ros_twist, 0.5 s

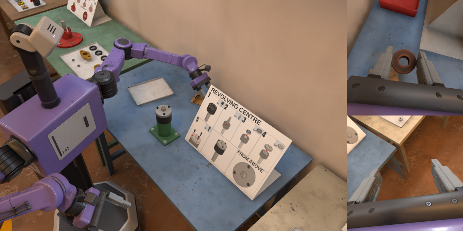R 526 -191 1102, 69 34 -64, 44 -90 0, 94. L 399 624 893, 75 -17 -64, -22 -98 0, 46. Base. Camera 849 -408 1883, -39 59 -71, 84 54 -1

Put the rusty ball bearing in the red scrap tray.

right_twist: {linear: {x: 0.005, y: 0.011, z: 0.001}, angular: {x: 0.00, y: 0.00, z: 0.02}}
right_gripper: {position: 0.094}
left_twist: {linear: {x: -0.020, y: 0.013, z: 0.001}, angular: {x: 0.00, y: 0.00, z: 0.02}}
left_gripper: {position: 0.036}
cmd_vel: {linear: {x: 0.000, y: 0.000}, angular: {z: -0.014}}
